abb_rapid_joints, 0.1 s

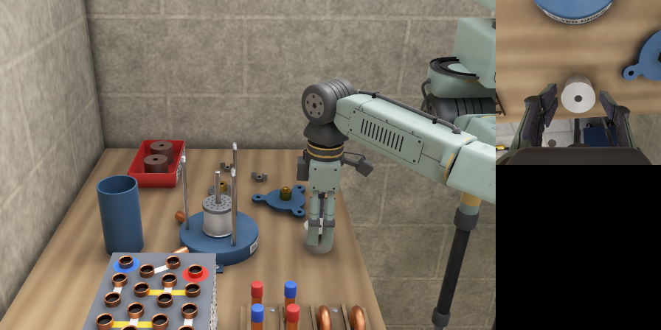R joints -98 94 76 142 -104 -95 -44, 485 129 41, 0 0 -100, -2 -100 0, 73. Torso joints 619. Base. Camera 564 933 568, 6 -89 -45, -100 -7 0
MoveAbsJ [-98.1,94.2,75.8,142.3,-103.9,-95.2,-44.4], vmax, fine, tool0;
g_MoveTo 72.7;
Set_torso [618.6];
Set_base [0.0,0.0,0.0];

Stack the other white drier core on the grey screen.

g_MoveTo 50.7;
Set_base [-0.1,-0.2,0.0];
